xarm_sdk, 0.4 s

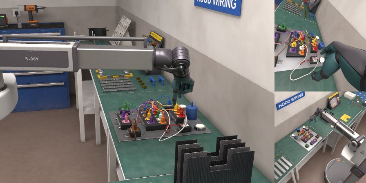R 799 12 183, -9 5 -100, 51 86 0, 43, tips 15 5 122, 15 90 122, 6 36 87, -9 32 79, -18 32 70. Base. Camera 429 -1294 678, 14 93 -33, 99 -15 0
arm.set_servo_cartesian([799.3, 11.6, 182.5, -179.7, -5.7, 149.2])
arm.set_gripper_position(392)
arm.move_thumb(15.0, 5.1, 122.2)
arm.move_index(15.3, 89.8, 122.1)
arm.move_middle(6.1, 36.3, 86.6)
arm.move_ring(-8.8, 31.6, 78.8)
arm.move_little(-18.2, 32.0, 70.4)
base.move(0.0, 0.0, 0.0)

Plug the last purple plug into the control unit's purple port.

finish()
